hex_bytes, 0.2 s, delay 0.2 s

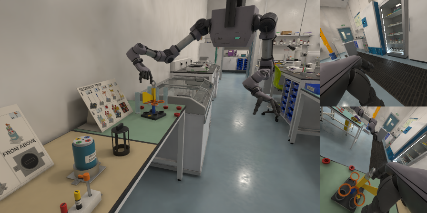R -106 225 1357, 0 100 0, 80 0 -60, 50, tips 15 1 124, 24 89 126, 5 44 74, -11 40 66, -27 38 59. L 611 353 1030, -15 89 -43, -70 21 68, 96, tips 15 12 123, 26 -105 124, 5 -106 125, -16 -106 122, -40 -102 103. Base. Camera 1284, 0 29 96, 100 0 0

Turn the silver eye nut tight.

8878547FA8008008007A180080080080081C805800800800800800800800800800800800800800800800000800800800800800800800800800800800800800800800800800800
